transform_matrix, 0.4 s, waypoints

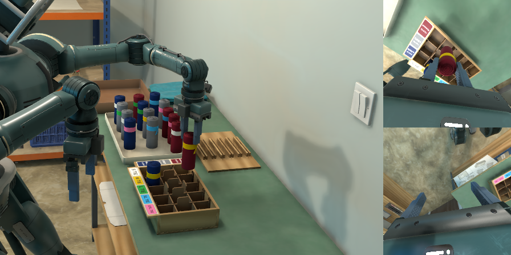R 330 -298 281, 0 0 -100, 0 100 0, 110. L 513 183 195, 0 0 -100, 80 -61 0, 40. Base. Camera 669 -1400 921, -9 91 -40, 99 12 6
right matrix: -1.000 0.000 -0.001 0.330 0.000 1.000 0.001 -0.298 0.001 0.001 -1.000 0.281; gripper: 0.110
left matrix: 0.606 0.795 0.003 0.513 0.795 -0.606 -0.002 0.183 0.000 0.003 -1.000 0.195; gripper: 0.040
base: 0.000 0.000 0.000

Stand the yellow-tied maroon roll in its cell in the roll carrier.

right matrix: -1.000 0.000 0.000 0.329 0.000 1.000 0.001 -0.297 0.000 0.001 -1.000 0.281
left matrix: 0.606 0.795 0.007 0.514 0.795 -0.606 -0.006 0.183 0.000 0.009 -1.000 0.185; gripper: 0.032
